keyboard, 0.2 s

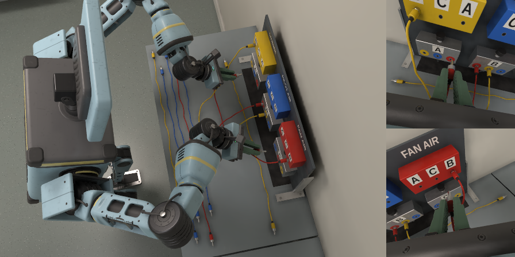R 161 1283 417, 80 59 -8, -10 1 -99, 11. L 95 1347 727, 78 60 18, 22 1 -97, 11. Base. Camera 1553, -3 93 36, 100 3 0

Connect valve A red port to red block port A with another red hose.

R> d8 f11 w29 q7 x11 L> d10 f46 w1 e2 x11
